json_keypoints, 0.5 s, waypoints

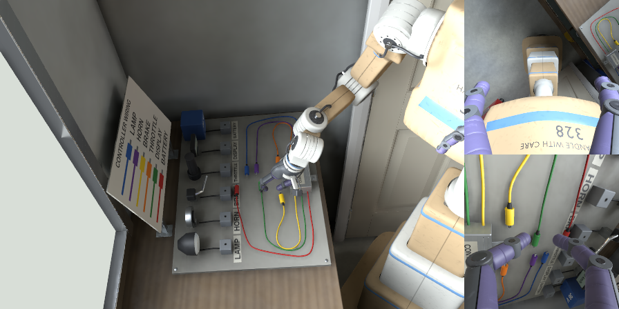R 271 -465 966, 15 -37 -92, 75 -56 35, 27, tips 0 -22 146, 0 22 146. L 284 -2 1446, 0 0 -100, 0 -100 0, 126, tips 0 75 146, 0 -74 147. Base. Camera 851 -1 2090, -42 -45 -79, -63 77 -10
{"right": {"points": [252.1, -420.8, 1075.5, 253.2, -452.3, 957.4, 288.2, -478.6, 973.9], "thumb": [0.0, -21.9, 145.8], "index": [0.0, 21.5, 146.4]}, "left": {"points": [284.1, -2.8, 1566.1, 283.9, -75.5, 1445.9, 283.8, 70.6, 1446.3], "thumb": [0.0, 74.6, 146.0], "index": [0.0, -74.0, 146.6]}, "base": [0.0, 0.0, 0.000]}

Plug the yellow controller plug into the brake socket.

{"right": {"points": [244.7, -399.7, 1070.4, 235.1, -424.9, 951.1, 267.7, -455.7, 964.2], "thumb": [0.0, -22.0, 145.9], "index": [0.0, 22.1, 146.2]}, "left": {"points": [284.1, -2.4, 1566.0, 284.1, -75.3, 1445.9, 284.1, 70.8, 1446.1]}}
